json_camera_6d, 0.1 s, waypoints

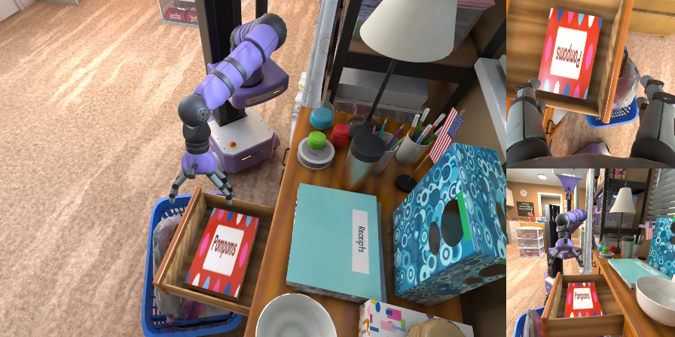R -144 82 798, -1 87 48, -100 -3 3, 126, tips 18 -81 143, 18 80 143, -18 82 142, -18 -82 142. Camera 1444, -1 -59 -81
{"arm": {"position": [-0.144, 0.082, 0.798], "rotation": [-0.040, 0.483, -0.874, -0.999, -0.031, 0.028], "gripper": 0.126, "thumb": [0.018, -0.081, 0.143], "index": [0.018, 0.080, 0.143], "middle": [-0.018, 0.082, 0.142], "ring": [-0.018, -0.082, 0.142]}}

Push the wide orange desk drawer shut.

{"arm": {"position": [-0.221, 0.065, 0.813], "rotation": [0.125, 0.460, -0.879, -0.990, 0.118, -0.079], "gripper": 0.126, "thumb": [0.018, -0.082, 0.142], "index": [0.018, 0.080, 0.143], "middle": [-0.018, 0.078, 0.144], "ring": [-0.018, -0.080, 0.143]}}
